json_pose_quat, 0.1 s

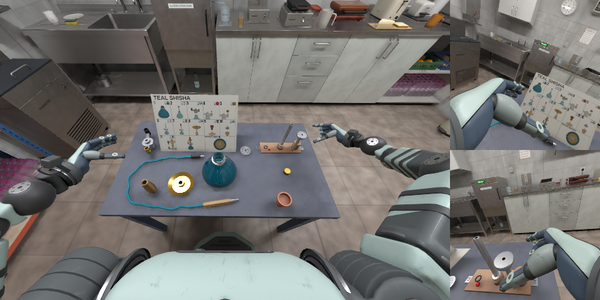R 585 -413 885, 24 80 -55, 96 -29 0, 61, tips 13 -11 103, 13 89 104, 5 37 63, -8 33 57. L 401 337 1031, 57 -73 -38, -78 -63 5, 81, tips 13 10 103, 18 -89 104, 3 -89 105, -11 -90 102. Base. Head 0 55. Camera 125 0 1406, 57 0 -82, 0 -100 0
{"right": {"position": [0.585, -0.413, 0.885], "rotation": [0.283, -0.706, -0.527, -0.380], "gripper": 0.061, "thumb": [0.013, -0.011, 0.103], "index": [0.013, 0.089, 0.104], "middle": [0.005, 0.037, 0.063], "ring": [-0.008, 0.033, 0.057]}, "left": {"position": [0.401, 0.337, 1.031], "rotation": [0.257, 0.755, -0.345, 0.495], "gripper": 0.081, "thumb": [0.013, 0.010, 0.103], "index": [0.018, -0.089, 0.104], "middle": [0.003, -0.089, 0.105], "ring": [-0.011, -0.090, 0.102]}, "base": [0.000, 0.000, 0.000], "head": [0.003, 0.959]}

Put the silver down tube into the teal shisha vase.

{"right": {"position": [0.589, -0.397, 0.875], "gripper": 0.054, "thumb": [0.013, -0.006, 0.104], "index": [0.013, 0.085, 0.105], "middle": [0.005, 0.036, 0.063], "ring": [-0.008, 0.034, 0.055]}}
